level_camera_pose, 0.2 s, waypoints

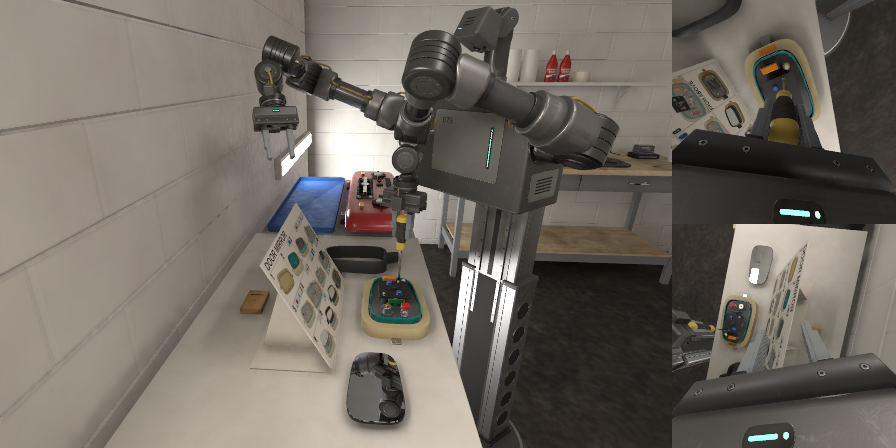R -139 186 995, 17 85 -50, -95 0 -32, 46. L 183 407 1012, -1 100 -1, 79 0 -62, 29. Base. Camera 625, 0 35 94, 100 0 0
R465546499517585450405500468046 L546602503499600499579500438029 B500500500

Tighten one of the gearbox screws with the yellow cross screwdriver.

R465547499517585450405500468046 L546602503499600500550500414000
